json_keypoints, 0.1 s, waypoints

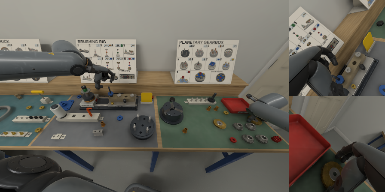R 663 -578 875, 0 -1 -100, 41 -91 1, 83, tips 17 -3 124, 28 97 125, 6 97 124, -13 40 67. L 498 340 1089, 0 0 -100, -98 18 0, 30, tips 17 -15 108, 27 -78 109, 6 -44 75, -13 -41 66. Base. Head 15 42. Camera 130 23 1399, 72 19 -67, 26 -97 0
{"right": {"points": [662.8, -576.8, 995.3, 641.6, -530.8, 874.9, 683.8, -625.2, 875.7], "thumb": [16.8, -3.4, 123.8], "index": [28.1, 96.5, 125.1], "middle": [5.6, 96.5, 124.2], "ring": [-13.1, 40.1, 66.8]}, "left": {"points": [498.3, 340.6, 1208.7, 473.7, 344.7, 1088.7, 522.5, 335.9, 1088.6], "thumb": [16.7, -14.8, 108.0], "index": [26.8, -78.0, 109.4], "middle": [5.6, -43.7, 74.8], "ring": [-13.2, -40.7, 66.2]}, "base": [0.0, 0.0, 0.000], "head": [0.262, 0.734]}

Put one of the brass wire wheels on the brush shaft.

{"right": {"points": [663.4, -577.8, 993.8, 642.9, -535.0, 874.0, 682.7, -620.5, 873.7], "thumb": [16.8, 0.8, 123.8], "index": [28.1, 93.5, 125.1], "middle": [5.6, 91.6, 125.1], "ring": [-13.1, 40.1, 66.9]}, "left": {"points": [499.7, 339.4, 1208.7, 474.9, 343.7, 1088.7, 523.9, 334.8, 1088.6], "thumb": [16.8, -14.7, 108.0], "index": [27.2, -77.0, 109.4], "middle": [5.6, -43.9, 74.5], "ring": [-13.3, -40.7, 66.3]}, "base": [0.1, 0.0, 0.000], "head": [0.265, 0.734]}
